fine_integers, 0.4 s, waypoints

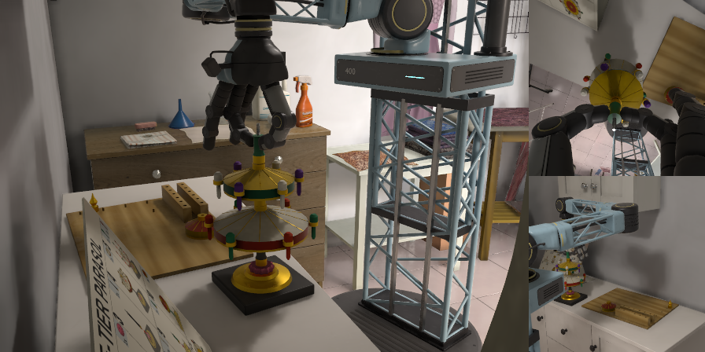R 696 217 1071, 0 1 -100, 7 -100 -1, 14, tips 0 -23 158, 30 95 176, 0 15 160, -30 95 176. Base. Camera 1204 899 1283, -58 -76 -30, -79 61 -2
69550,21740,107087,-31310,-1136,-58,1441,0,-2270,15811,3034,9457,17641,0,1502,15986,-3035,9455,17618,0,0,0

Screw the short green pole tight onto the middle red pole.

69705,21739,107005,-29254,-11236,-3,2532,0,-2854,15821,3034,10307,17191,0,2136,15974,-3034,10305,17168,1,0,-1
